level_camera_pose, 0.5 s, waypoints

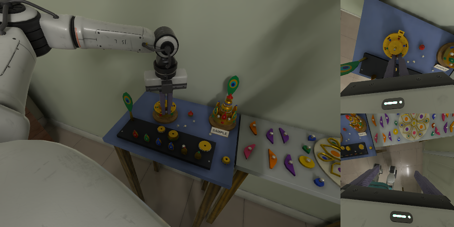R 345 76 71, 0 100 0, 78 0 -62, 128. L -16 391 444, -1 99 10, 99 0 13, 10. Base. Head 38 43. Camera 438, 0 68 74, 100 0 0
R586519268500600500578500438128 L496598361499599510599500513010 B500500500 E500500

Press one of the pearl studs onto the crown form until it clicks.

L496598361499600509599500513000
